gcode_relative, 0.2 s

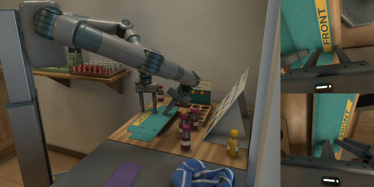R 621 -132 17, -41 41 -82, -59 57 58, 0. L 548 -61 15, 5 -5 -100, -72 69 -7, 66. Base. Camera 108 -1287 561, 29 90 -32, 95 -31 -4

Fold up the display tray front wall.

T1 G91 G1 X-0.8 Y1.6 Z-0.2 A0.0 B0.0 C0.0 S0.1
T2 G91 G1 X7.5 Y-7.3 Z0.2 A0.0 B0.0 C0.0 S66.4
